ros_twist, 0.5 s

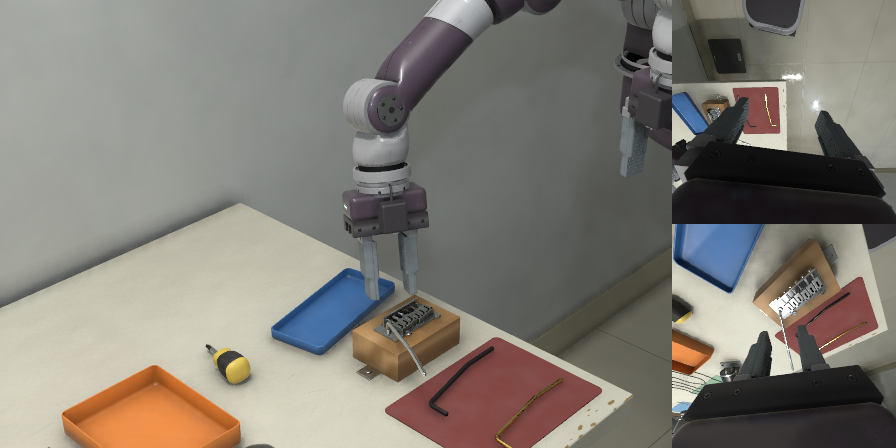R 626 -81 117, 8 24 -97, -95 32 1, 38. L 394 129 280, 0 0 -100, 0 100 0, 94. Camera 1310 887 849, -47 -74 -48, -84 54 -2

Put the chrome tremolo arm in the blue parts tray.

right_twist: {linear: {x: 0.002, y: 0.003, z: -0.004}, angular: {x: 0.01, y: -0.01, z: 0.02}}
right_gripper: {position: 0.035}
left_twist: {linear: {x: -0.001, y: 0.000, z: 0.000}, angular: {x: 0.00, y: 0.00, z: 0.00}}
left_gripper: {position: 0.094}
